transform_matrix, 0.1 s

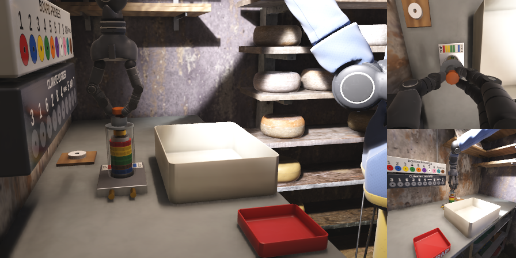R 528 -733 1062, 0 0 -100, -60 80 0, 19, tips 0 -22 177, 15 19 178, -15 21 178. Base. Camera 1162 -108 1222, -82 -52 -24, -53 85 -1
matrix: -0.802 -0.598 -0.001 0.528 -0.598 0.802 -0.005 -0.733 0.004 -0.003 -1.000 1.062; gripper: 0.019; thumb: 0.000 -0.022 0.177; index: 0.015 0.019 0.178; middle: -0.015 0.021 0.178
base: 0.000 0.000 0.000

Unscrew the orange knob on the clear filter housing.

matrix: -0.482 -0.876 0.000 0.530 -0.876 0.482 -0.004 -0.730 0.004 -0.002 -1.000 1.062; gripper: 0.005; thumb: 0.000 0.000 0.167; index: 0.015 0.006 0.173; middle: -0.015 0.006 0.173
